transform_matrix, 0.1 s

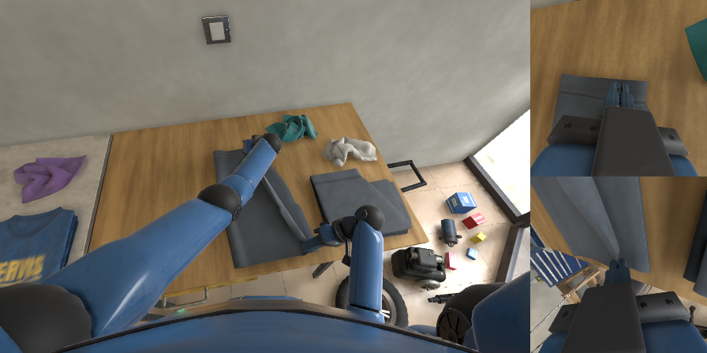R 323 -137 832, -11 64 -76, 13 -75 -65, 4. L 726 71 835, 53 40 -75, 16 -91 -37, 7. Base. Head 0 57. Camera 100 0 1599, 54 0 -84, 0 -100 0
right matrix: 0.984 0.135 -0.115 0.323 0.177 -0.752 0.635 -0.137 -0.001 -0.646 -0.764 0.832; gripper: 0.004
left matrix: 0.835 0.165 0.525 0.726 -0.069 -0.915 0.398 0.071 0.546 -0.368 -0.752 0.835; gripper: 0.007
base: 0.000 0.000 0.000
head: 0.000 0.999

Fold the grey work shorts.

right matrix: 0.984 0.135 -0.116 0.322 0.178 -0.758 0.628 -0.137 -0.003 -0.638 -0.770 0.833; gripper: 0.018
left matrix: 0.834 0.165 0.527 0.726 -0.070 -0.915 0.398 0.072 0.547 -0.369 -0.751 0.835; gripper: 0.018
head: -0.002 0.998
